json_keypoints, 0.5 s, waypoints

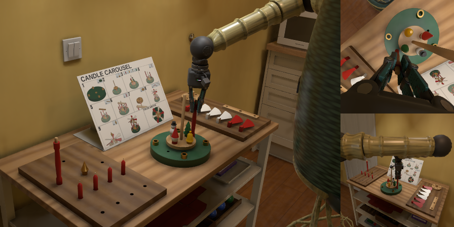R 587 -401 171, 1 1 -100, 91 42 1, 14. Base. Camera 143 893 752, 36 -84 -41, -91 -41 6
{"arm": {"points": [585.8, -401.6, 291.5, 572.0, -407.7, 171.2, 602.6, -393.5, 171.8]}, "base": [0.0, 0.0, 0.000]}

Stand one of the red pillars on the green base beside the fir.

{"arm": {"points": [586.5, -401.9, 291.0, 563.2, -411.6, 170.8, 610.5, -390.2, 171.2]}, "base": [-0.1, 0.0, 0.000]}
